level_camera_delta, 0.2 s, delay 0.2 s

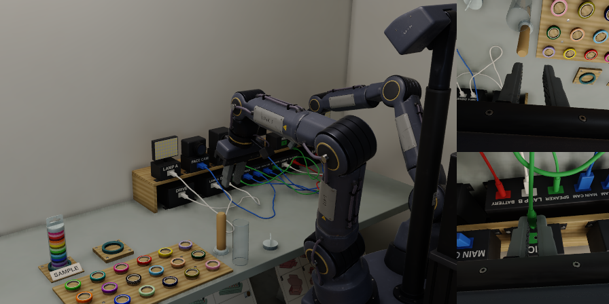R 239 662 1941, -35 82 45, -79 -1 -61, 9. L 10 546 1322, -18 95 25, -80 0 -61, 25. Base. Camera 1593, 0 34 94, 100 0 0

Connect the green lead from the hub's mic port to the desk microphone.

R496498503500500499491 L500500500 B500500500
